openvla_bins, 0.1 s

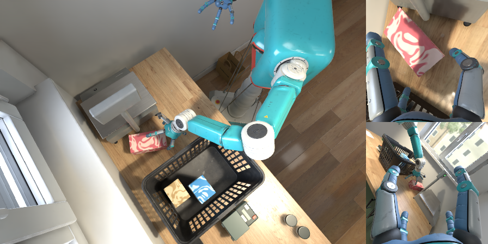R 141 -453 887, -38 90 -20, -92 -37 10, 126, tips 0 -73 123, 72 0 123, 0 72 123, -72 0 123. L -80 64 995, -43 35 84, -19 -94 29, 112, tips 0 63 123, 96 0 109, 0 -63 123, -96 0 108. Camera 1084, 0 -29 -96

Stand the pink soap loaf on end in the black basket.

128 128 128 128 128 128 255 128 128 128 128 128 128 128 128 128 128 128 128 126 129 130 128 128 128 223 128 126 128 128 128 128 128 129 128 128 128 128
